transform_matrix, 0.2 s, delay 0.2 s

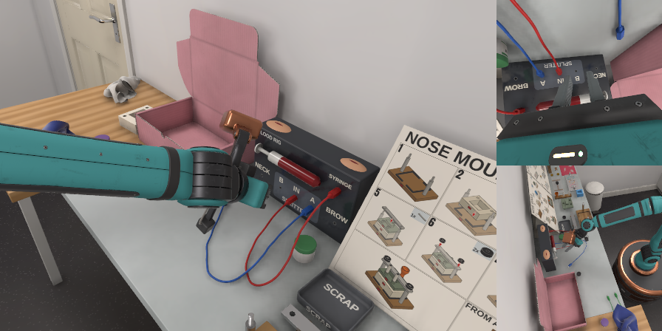R 748 157 87, 65 44 -62, -57 82 -1, 28. Camera 470 -371 554, 36 75 -56, 91 -42 3
matrix: -0.507 -0.571 0.646 0.748 -0.361 0.821 0.442 0.157 -0.783 -0.009 -0.622 0.087; gripper: 0.028

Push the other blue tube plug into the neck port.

matrix: -0.405 -0.765 0.500 0.699 -0.483 0.644 0.593 0.218 -0.776 -0.002 -0.631 0.062
